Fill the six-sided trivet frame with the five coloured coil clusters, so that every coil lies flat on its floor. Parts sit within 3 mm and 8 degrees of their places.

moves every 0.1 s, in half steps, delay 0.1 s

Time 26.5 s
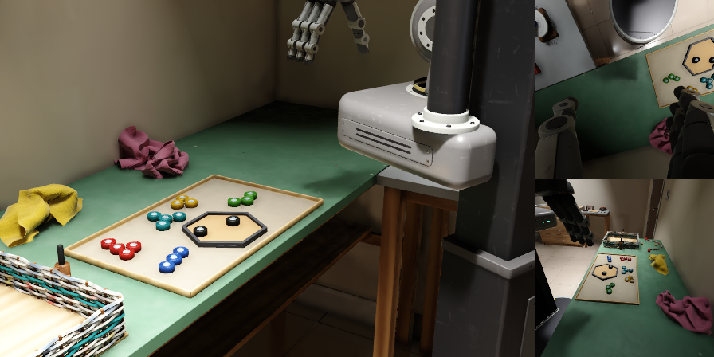C521 R535566633500600500418500442152t500408676i530590678m500590678r470590678e552447549

hold
Ri500503499r500503499
Ri500513494r500513494
Ri500520490r500520490
Ri500527483r500527483
Ri500521485r500521485
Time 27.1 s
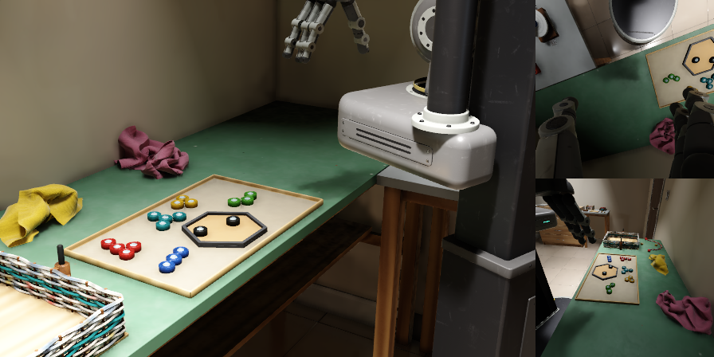C521 R535566633500600500418500442152t500408676i530606671m500590678r470606671e552447549

Ri500513489r500513489
Ri500507494r500507494
hold
Rt500501500m500499500
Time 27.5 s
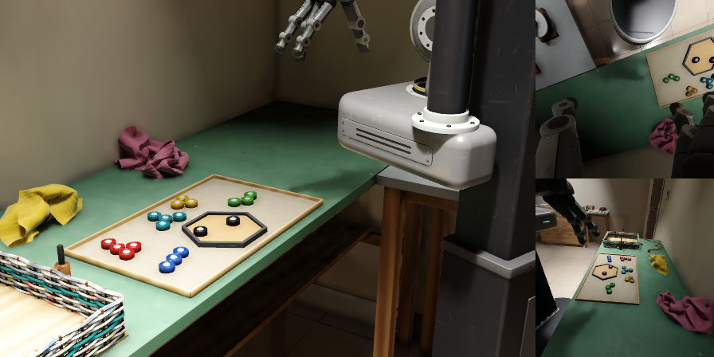C521 R535566633500600500418500442152t500407676i530624657m500590678r470624657e552447549

R490506492500506500500t500509500m500491500
R474518482500516500500t500512500m500488500
R452532470500530500500t500511499m500489499
R434544458500544500500t500509499m500490499
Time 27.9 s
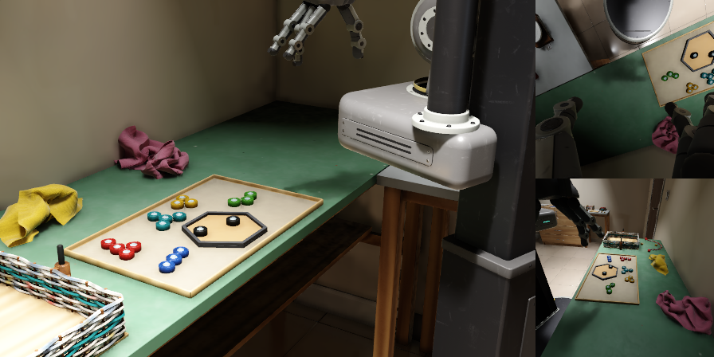C521 R531569630500600500413500450139t500417676i530625657m500579679r470625657e551447549

R426552452500554500500t500507500m500489500
R426556450500558502500t500507500m500488500
R428558452500562502500t500507500m500488500
R430562454500566502500t500507500m500488500
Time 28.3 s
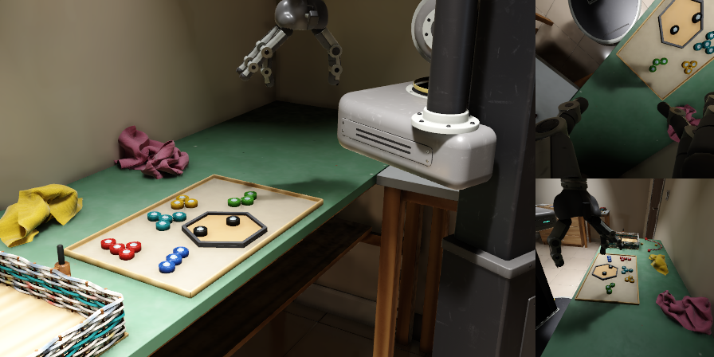C521 R515581620500600500400500491116t500426676i530625657m500565678r470625657e543449548

R430566456500568502500t500508500m500488500e434526490
R434570456500568502500t500508499m500488500e428530488
R440574458502566502500t500509500m500488497e430534490
R444578462502566502500t500509500m500488491e428540490
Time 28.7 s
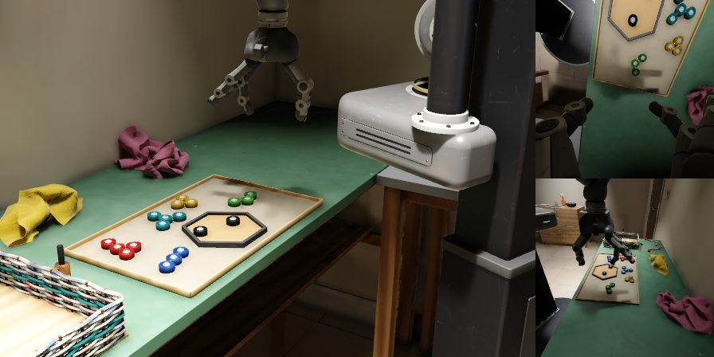C521 R500596610500600500409500542092t500435676i530625657m500551678r470625657e528455546

R448582466502566504500t500510500m500487485e426548492
R452586470502564504500t500510500m500488486
R462586476502556502500t500510500m500489491
R472584482500548502500t500510495m500490496
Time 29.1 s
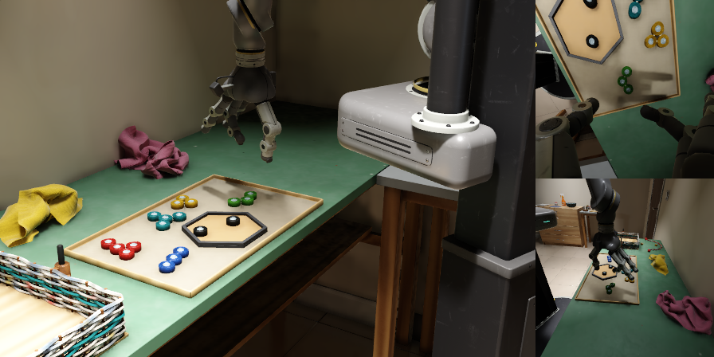C521 R489615602499600502441498581065t500445676i530625657m500533662r470625657e511466544

R482574488500540502500t500512489m500494499
R488562494502532502500t500512485m500495500
R494550496502520502500t500513486m500496500
R498538498500510502500t500510491
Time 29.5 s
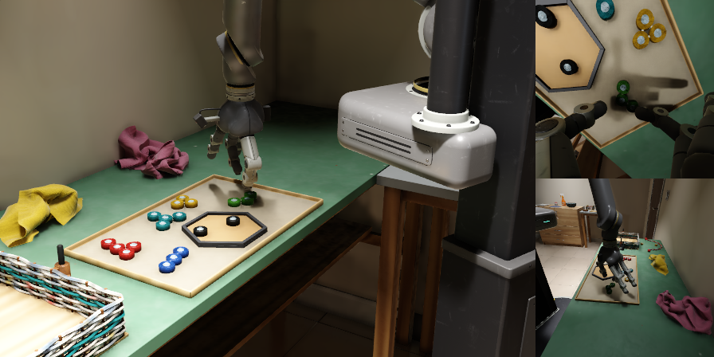C521 R485631600500600502466498594041t500461664i530625657m500525660r470625657e500478545

R498524500500504502500t500507496
R500514500t500505500
R500506500t500505501
Rt500503501m500499500
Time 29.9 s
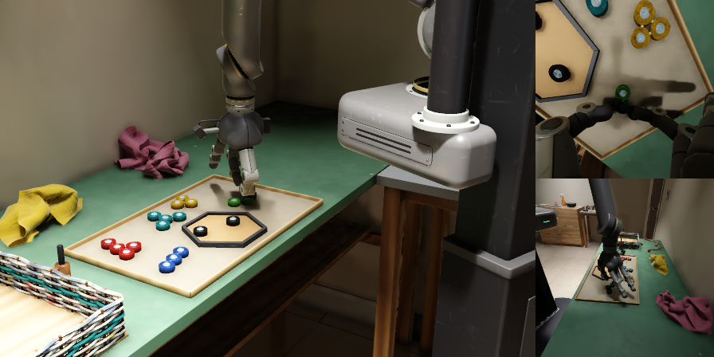C521 R485636600499600503469497595029t500470657i530625657m500523660r470625657e498482548

Rt500505499i500497503m500494498r500497503
Rt500503500i500500501m500499500r500500501
Rt500503499i500498502m500496498r500498502
Rt500501500i500501499m500503501r500501499
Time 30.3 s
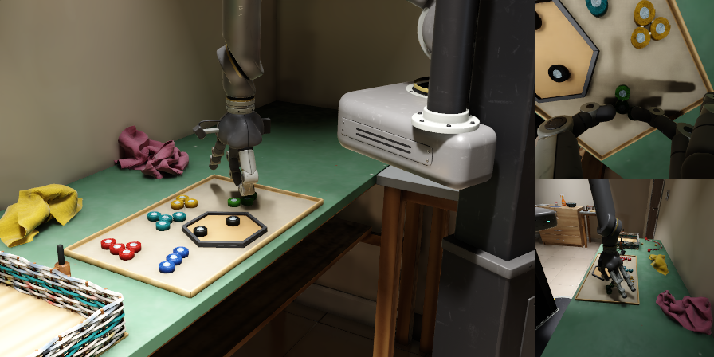C521 R485636600499600503469497595022t500474658i530624657m500520659r470624657e498482548

hold
hold
R500516498500502500500
R498532496
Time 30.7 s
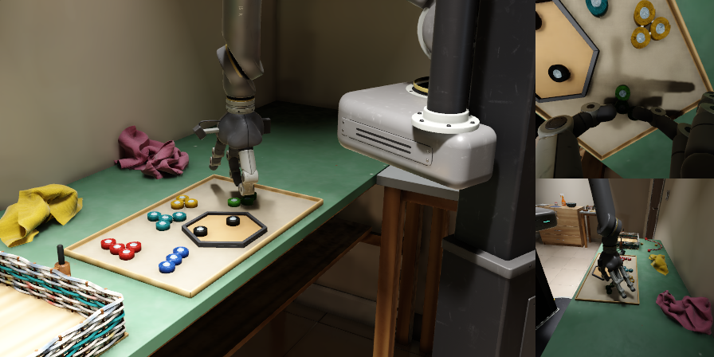C521 R484636600499600503469497595024t500475658i530623659m500522660r470623659e498482548

R498530498e488522508
R500520498e492516504
R500510498
R500506500
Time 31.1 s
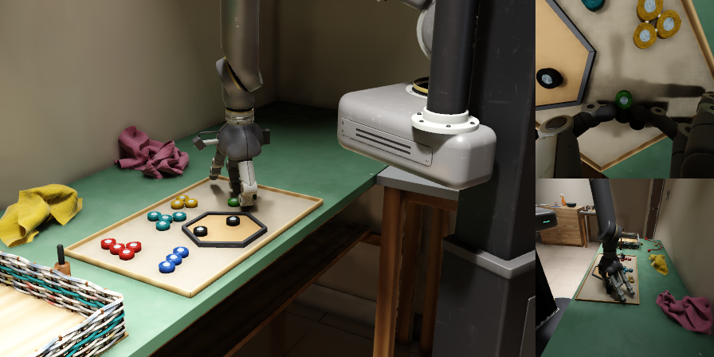C521 R484642599499600503470497595024t500475658i530623659m500522660r470623659e495486550

hold
hold
Rt500504500i500502498m500496500r500502498
Rt500505500m500495500
Rt500505500m500495500
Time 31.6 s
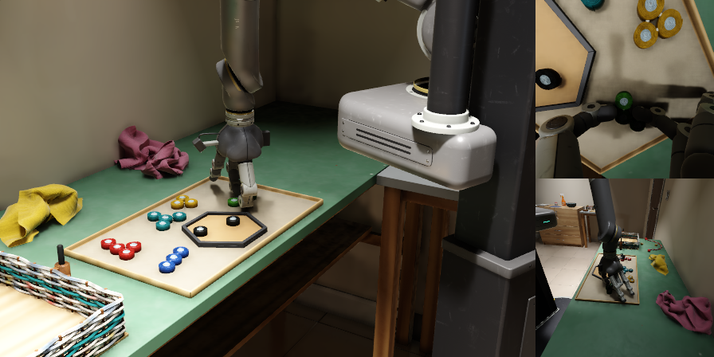C521 R484642599499600503470497595020t500477658i530623659m500521660r470622659e495487551

Rt500504500m500495500
Rt500498500m500499500
Rt500500499i500501499m500496498r500501499
Ri500498502r500498502
Rt500502499i500496503m500496498r500496503
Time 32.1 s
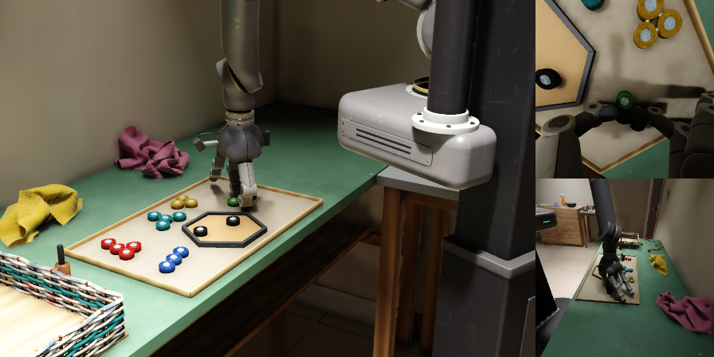C521 R484642599499600503470497595016t500478658i530621660m500518660r470621660e495487551

R502496500i500496503r500496503
R502486500i500497502r500497502
R500478500
R500472500
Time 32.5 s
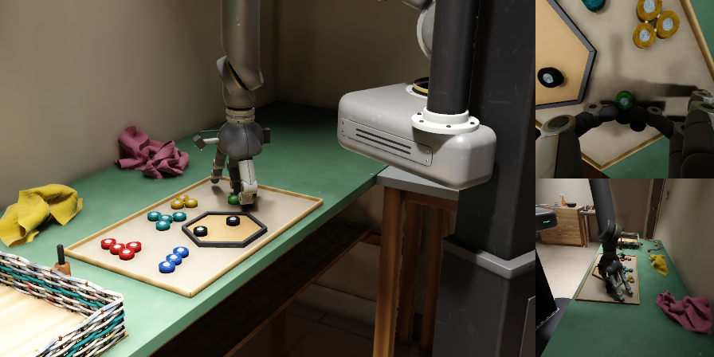C521 R484640599499600503470497595016t500478658i530612667m500517660r470612667e496486550

R500470500
R502482500
hold
hold
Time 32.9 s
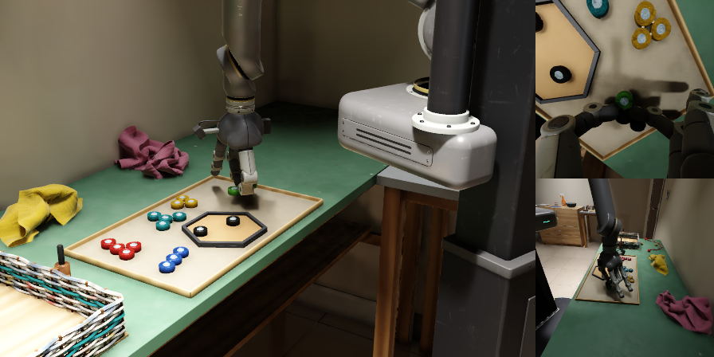C521 R485636599499600503470497595016t500478658i530611668m500517660r470611668e497482547

R502488480500490500500
R506478456500476500500
R510484430500464500500
R512496414500456500500
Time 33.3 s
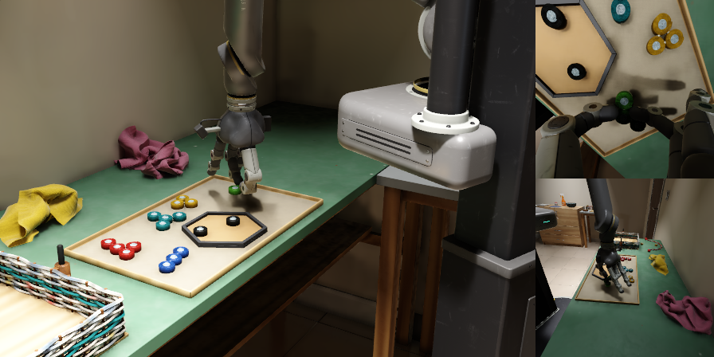C521 R485633592499600503458497591016t500478658i530611668m500517660r470611668e500478545

R514500408500452500500
R516498406498454498500
R514500414498458498500
R510502424500462500500
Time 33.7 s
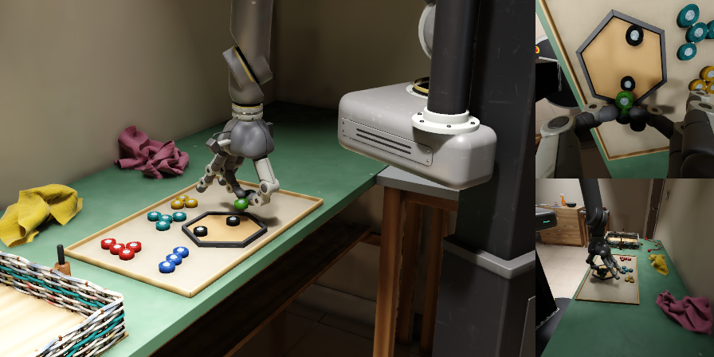C521 R489633572498600502429497570016t500478658i530611668m500517660r470611668e505471542

R508506444500470500500
R506508462498480500500
R504510478498490500500
R502512492498496500500
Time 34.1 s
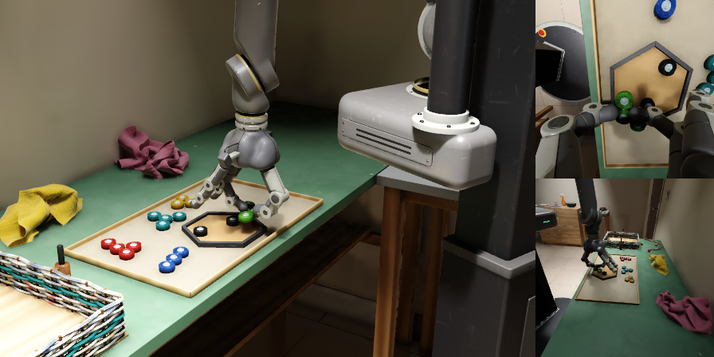C521 R490634560498600502416497554016t500478658i530611668m500517660r470611668e507469542

R500510498
R500508500
R500504500500500500500
R500502500
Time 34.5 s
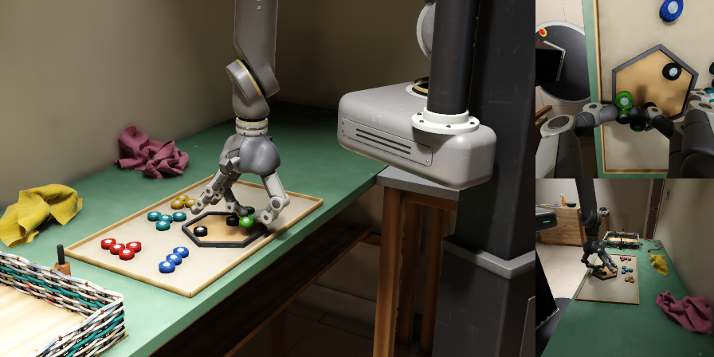C521 R490636560498600501416497554016t500478658i530611668m500517660r470611668e507470544

hold
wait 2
R500508500
R500516500500498500500
R500518500
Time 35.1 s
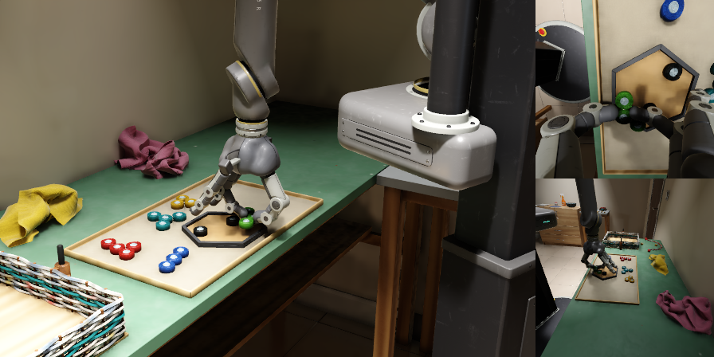C521 R490637560498600501416497554016t500478658i530611668m500517660r470611668e506471545

R502516500
R502512500
R500508502
hold
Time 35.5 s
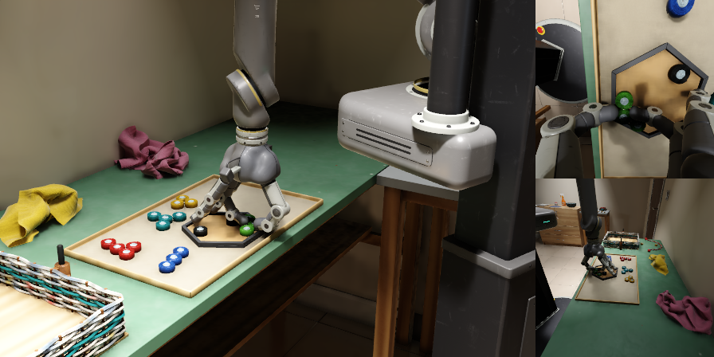C521 R490641560498600501415497553016t500478658i530611668m500517660r470611668e505474549

hold
hold
Rt500501499i500502498m500499499r500501500
Rt500499500i500501500m500499500
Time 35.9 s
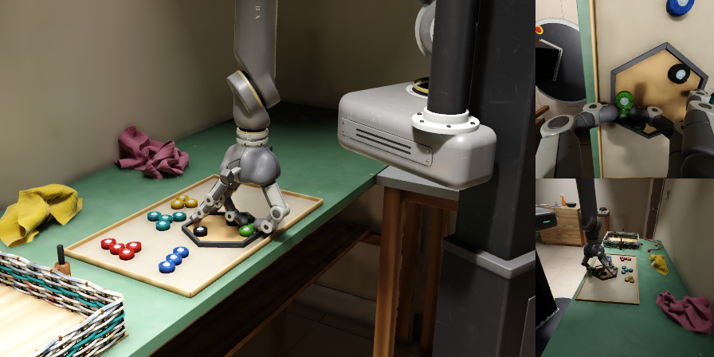C521 R490641560497600502415497553016t500478658i530611668m500517660r470611668e505474550

Rt500498500m500502500
Rt500497500m500503500r500499501
Rt500499500i500500501
R500502500i500498502r500497502
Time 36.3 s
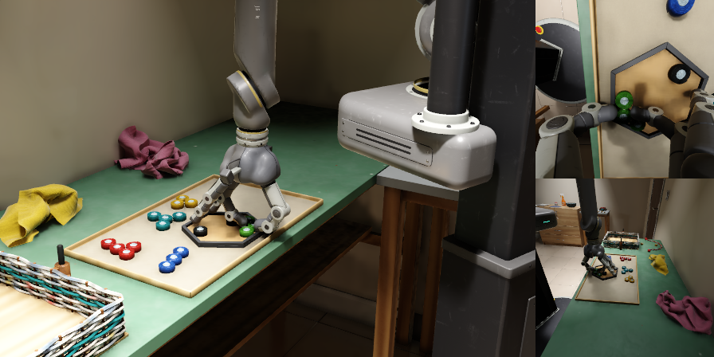C521 R490641560497600502415497553020t500476658i530611668m500519660r470612667e505474550

R500498500i500498501r500498501
R500488500i500501500r500498502
R490480496500494498500t500498500i500501499m500501500r500497502
R468472492500480500500t500499500i500506496m500502500r500505497
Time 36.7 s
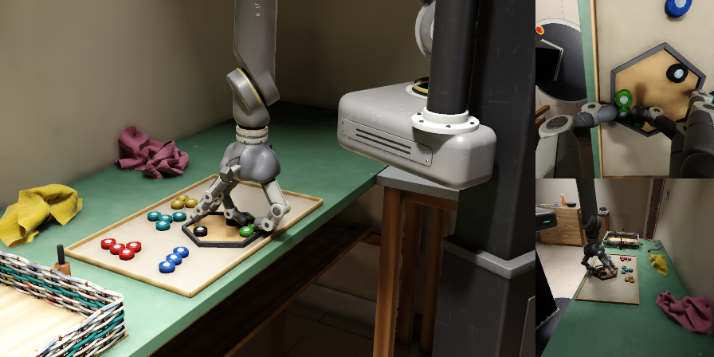C521 R490639560498600502415497552021t500476658i530611668m500520660r470611668e505473549

R442472484500464500500i500507494r500507494e486490426
R416476480500452498500i500511492r500511492
R402482476500444498500i500507495r500507494
R400490476500440500500
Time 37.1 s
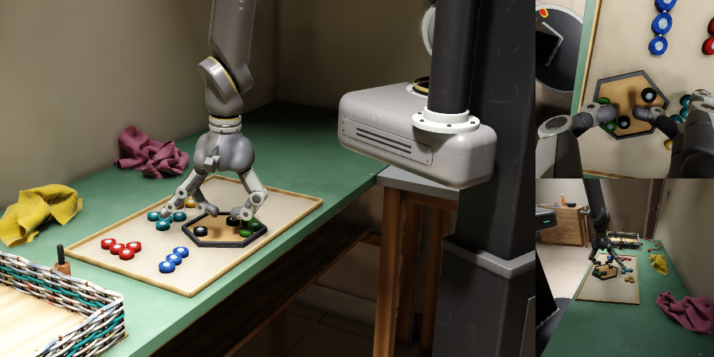C521 R475633556498600501403498524023t500475658i530615666m500522660r470614666e502471533

R400498476500440500500i500505496r500505496
R400500476500440502500i500507494r500507495
R400500474500440502500r500506495
R400500476500442502500r500506495
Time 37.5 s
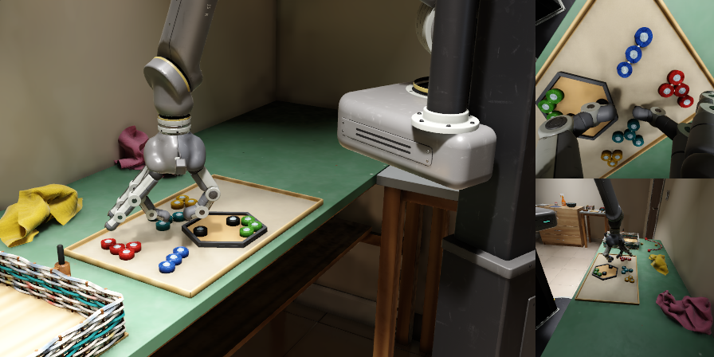C521 R452633550498600500403498477023t500475658i530622659m500522660r470618663e497477527

R404502478500446500500i500502498r500506495e472538494
R414506480500450500500e474540496
R430508482498458502500e478536502
R450510488498470502500i500502498e484528506
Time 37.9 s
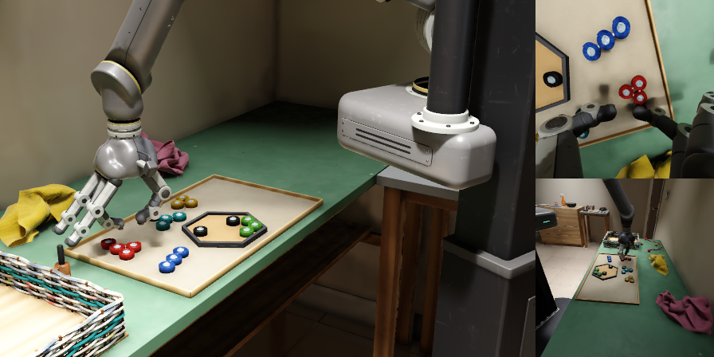C521 R432634545499600499420498439023t500475658i530623659m500522660r470624658e491486525

R468510494500482502500
R484510496500492502500
R496510498500498502500
R498508500
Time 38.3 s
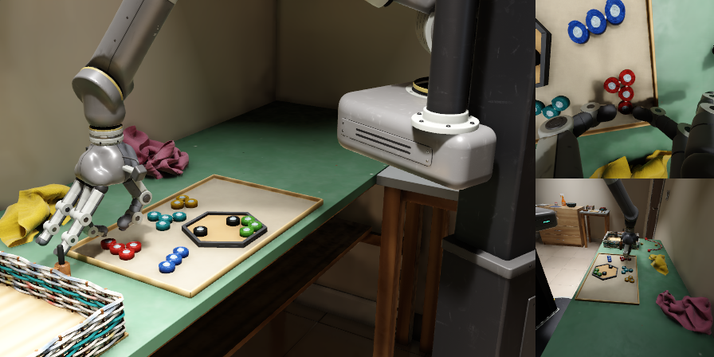C521 R426636544499600498429498430023t500475658i530623659m500522660r470624658e488491526

R500506500
hold
hold
hold
R498512496
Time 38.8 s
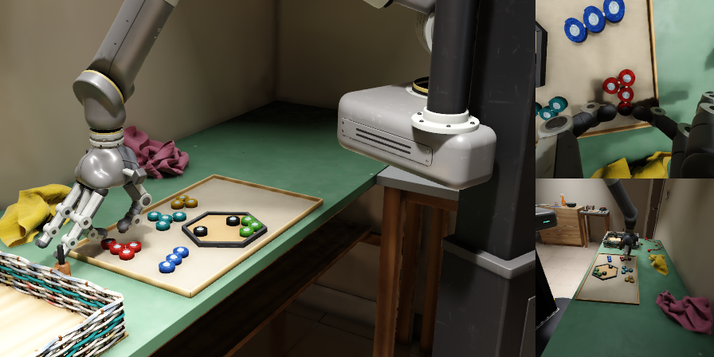C521 R426637544498600498429497430023t500475658i530623659m500522660r470624658e487492526

R496522494
R498522496
R500516498
R500512500
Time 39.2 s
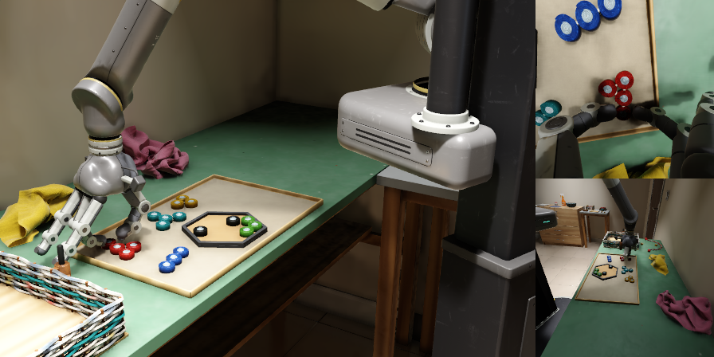C521 R425641543498600498429498430023t500475658i530623659m500522660r470624658e486495526

R500508500
hold
hold
Rt500504500i500502498m500496500
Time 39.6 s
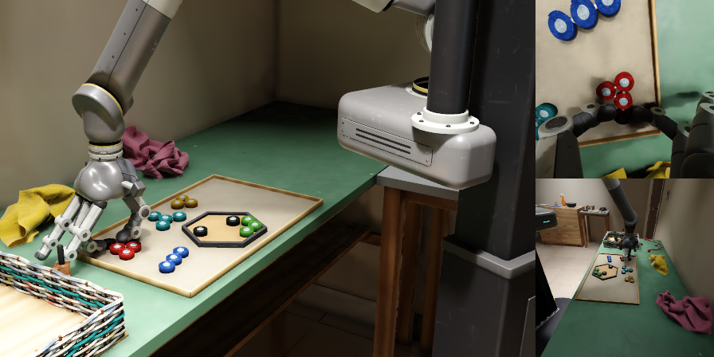C521 R425643543498600498428497430023t500475658i530623659m500522660r470624658e485496526

Rt500505500m500495500
Rm500495500
Rt500504500m500495500
Rt500499500m500499499
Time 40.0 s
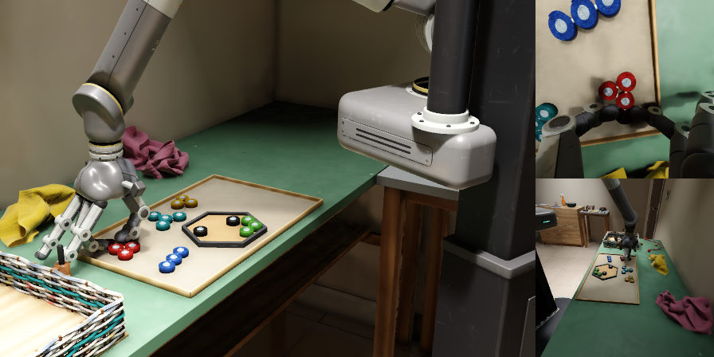C521 R425643543498600498428497430016t500479658i530622660m500518661r470624658e485496526

Rt500500499i500501499m500496498r500498501
Ri500498502r500495504
R500498500t500502499i500496503m500496498r500495505
R500494500i500496503r500498502
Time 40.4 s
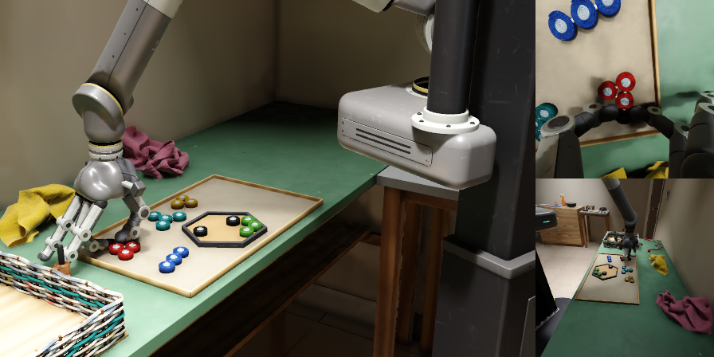C521 R425643543498600498428497430016t500478658i530620661m500517660r470617663e485496526

R500486500r500499500
R502478500r500498501
R502472500i500502498r500497502
R500470500r500494504
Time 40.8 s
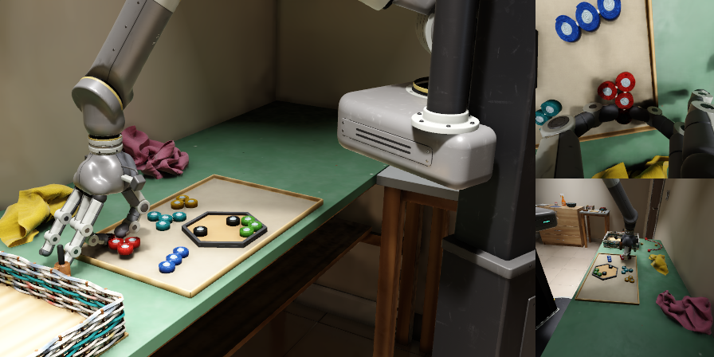C521 R425639543498600498429497430016t500478658i530612667m500517660r470615665e486494526

R500482502
hold
R500500500i500505496r500497502
hold
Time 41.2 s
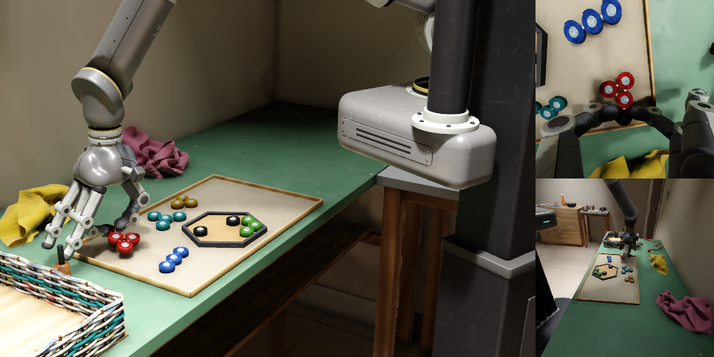C521 R425636543498600498428497430016t500478658i530610669m500517660r470610668e488491526

R504496500500498500500
R520488504500490500500
R540480508500482500500
R566484510500472500500
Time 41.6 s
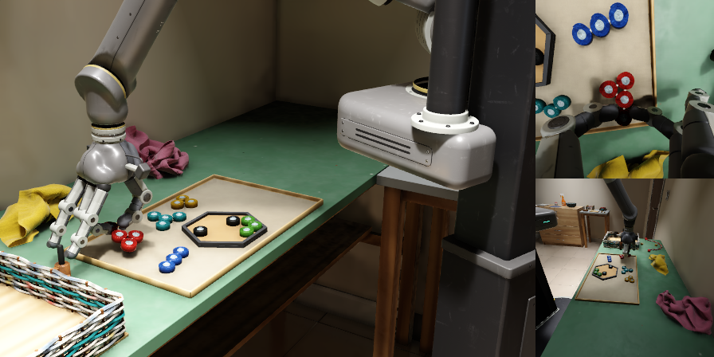C521 R428634543498600498432498426016t500478658i530610669m500517660r470608669e489489526

R584494512500462500500
R590500516500458498500
R590500514500458498500
R590498514500460500500
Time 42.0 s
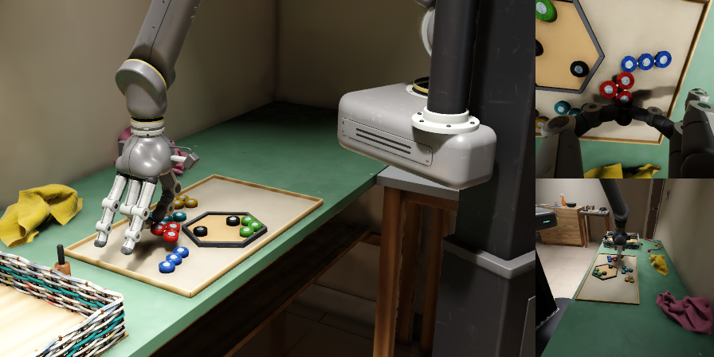C521 R447633546499600498457498410016t500478658i530610669m500517660r470608670e496480533

R588498514498460500500e532470532
R582500512498462498500e528478528
R572502510500468498500e524482526
R554504508500476498500
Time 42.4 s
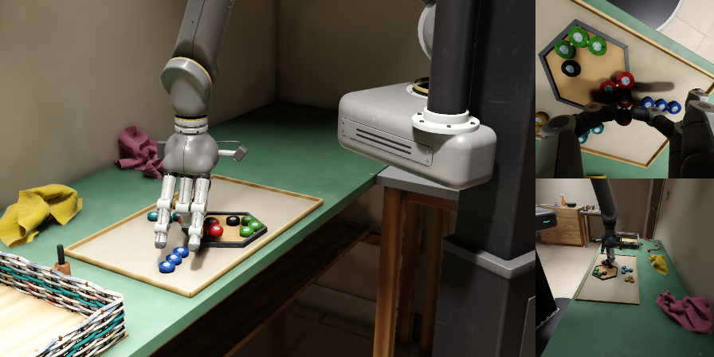C521 R466633549499600497486497401016t500478658i530610669m500517660r470608670e503473541

R538508506500484498500
R520512504500492498500
R508512502500496500500
R504510500
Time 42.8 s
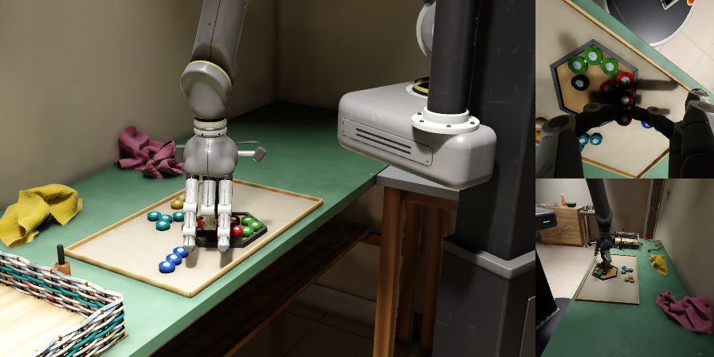C521 R473635550500600497497497400016t500478658i530610669m500517660r470608670e505472545

R502508500
hold
R500502500
R500500500
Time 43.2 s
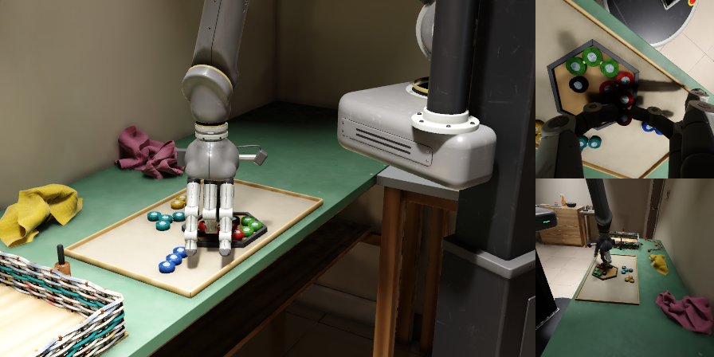C521 R473636550500600497497497400016t500478658i530610669m500517660r470608670e504473545

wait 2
R500504500
R500508500
R500510500
R500512500
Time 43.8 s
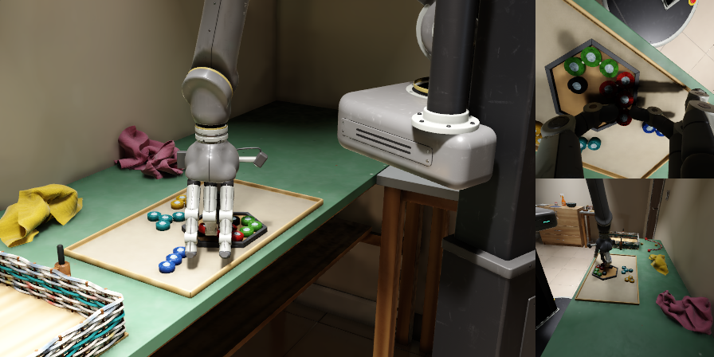C521 R473637550500600497497497400016t500478658i530610669m500517660r470608670e503474545

R502512500m500498500
R502510500i500506495r500501499
R500508500r500502499
R500508500i500507495m500497499
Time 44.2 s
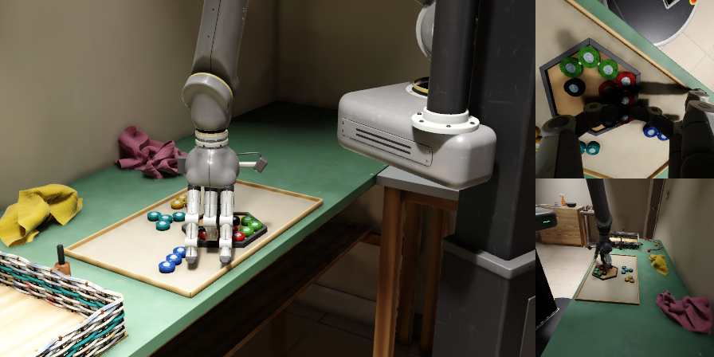C521 R473640550500600497497497400016t500478658i530610669m500518661r470608669e502476546

R500508500
hold
hold
R500502500m500498499
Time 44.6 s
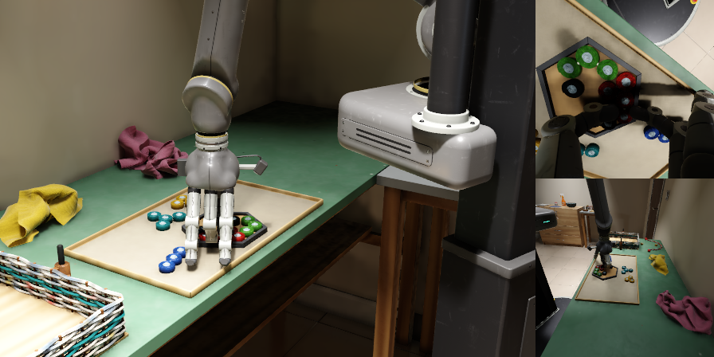C521 R473641550500600497497497400016t500479658i530616664m500518661r470610668e501477546

Rt500501500i500499501m500499500
Rt500499500m500501500
Rt500497500m500502500
Rm500503500
Rt500499500i500504497m500503500r500506495
Ri500507494m500502499r500510492
Rr500511491
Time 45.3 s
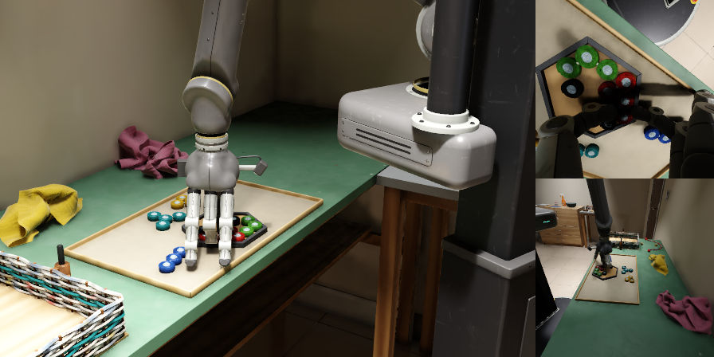C521 R473641550500600497497497400021t500476658i530616665m500520661r470611668e501477546

Ri500505496r500509493
R500492500i500505496
R500482500500504500500t500499500i500505496m500501500r500503498
R494474492500518500500r500501499
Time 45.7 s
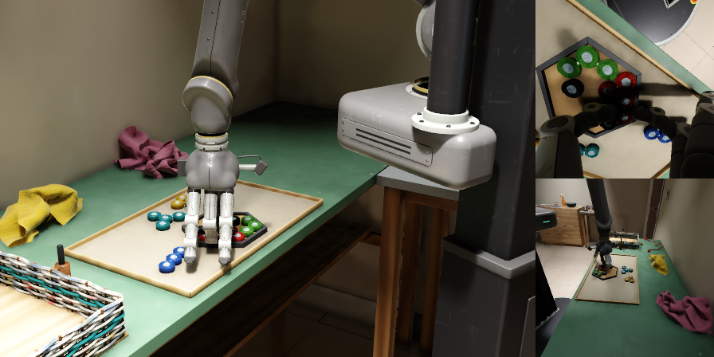C521 R473641550500600497497497400021t500477658i530622660m500521660r470623658e501477546

R488470484500536500500i500502498
R480474472500558500500t500499500
R474478466500576500500r500504496
R472486462500582498500r500505496
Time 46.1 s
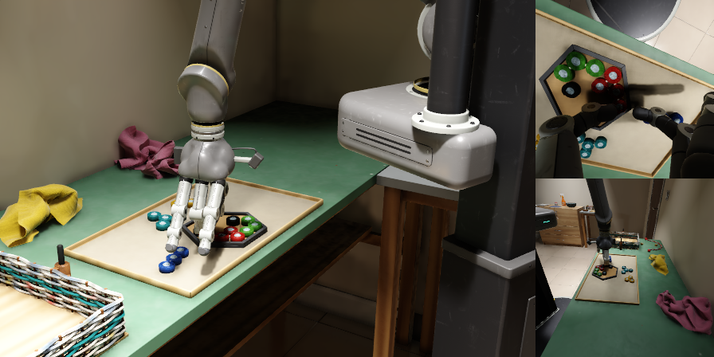C521 R470635547499600497470497405023t500476658i530624657m500522660r470621660e503472540

R470494462500582498500
R470498462500582500500r500503497
R472500462500582500500e486510424
R472500462500580500500
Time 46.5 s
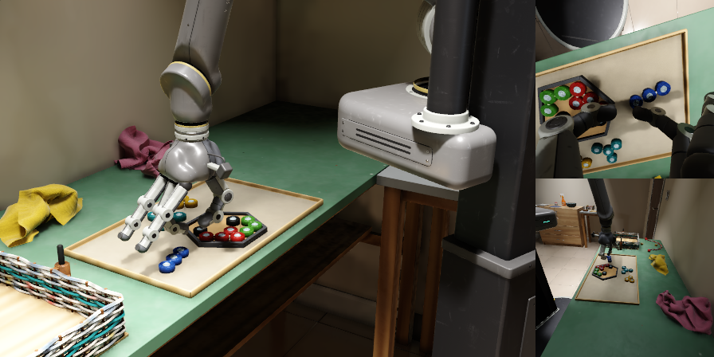C521 R464633538498600498418497443023t500476658i530625657m500522660r470625657e501472526

R472502462502578500500
R474504466502574500500
R478508470500566500500
R482508478500550502500
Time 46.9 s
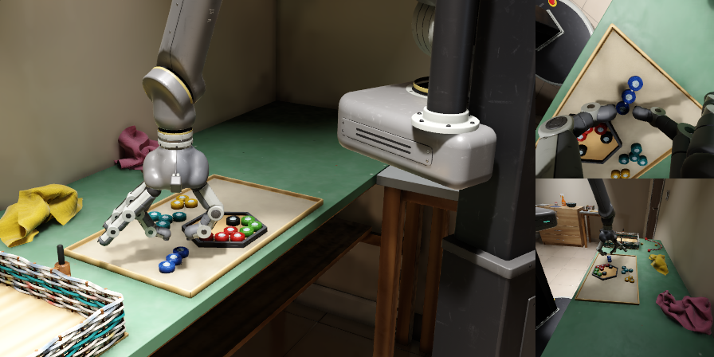C521 R458633530498600500400498501023t500476658i530625657m500522660r470625656e498476508

R490510486500532502500
R494510492500518500500
R498512496500508500500
R498510498
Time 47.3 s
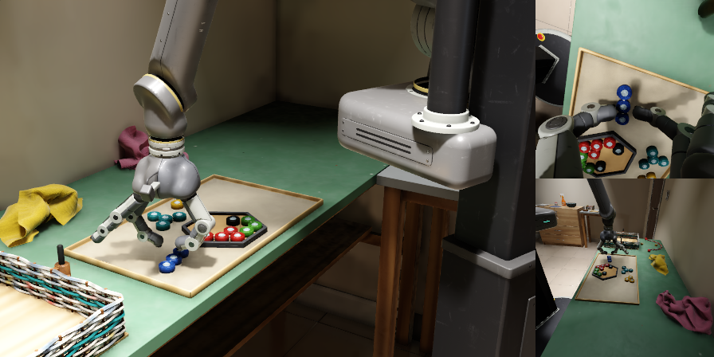C521 R455635526498600501404498529023t500476658i530625657m500522660r470625656e497480501

R500508500
hold
hold
hold
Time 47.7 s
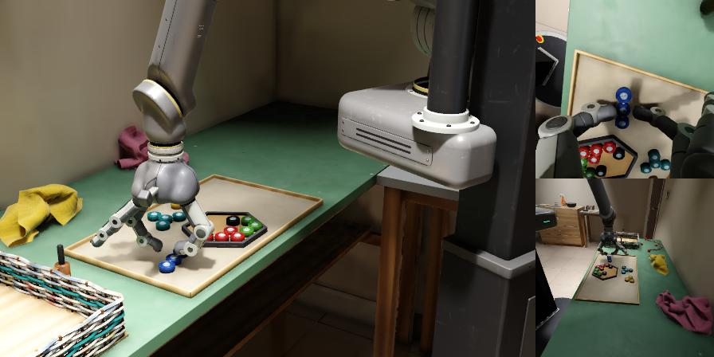C521 R454637526498600501405497530023t500476658i530625657m500522660r470625656e496481502

R502512502
R502522502
R502522500
R500516500
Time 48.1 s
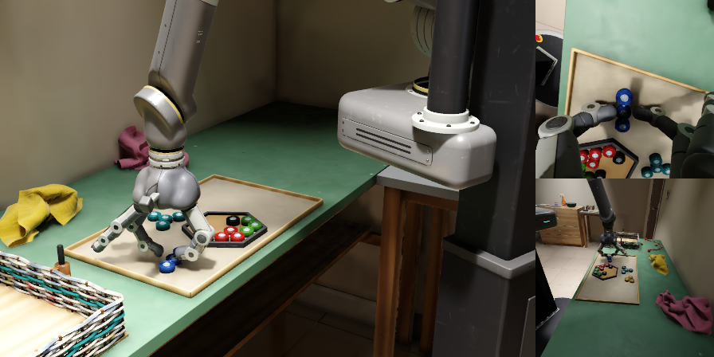C521 R455640526498600501405498530023t500476658i530625657m500522660r470625656e495483503

R500510500
R500506500
R500504500
hold
